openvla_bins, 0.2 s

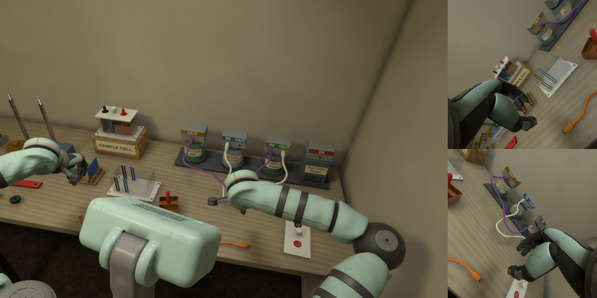R 59 163 850, 6 76 64, 16 -64 75, 30, tips 13 18 104, 20 61 106, 5 60 105. L -440 86 891, -18 73 66, -15 65 -75, 30, tips 13 -18 105, 20 -60 105, 6 -61 105. Base. Camera 850, 7 -78 -62

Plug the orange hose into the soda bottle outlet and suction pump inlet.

128 128 127 129 128 128 94 128 128 128 128 128 128 128 128 128 128 128 127 129 128 128 94 128 128 128 128 128 128 128 128 128 128 128 128
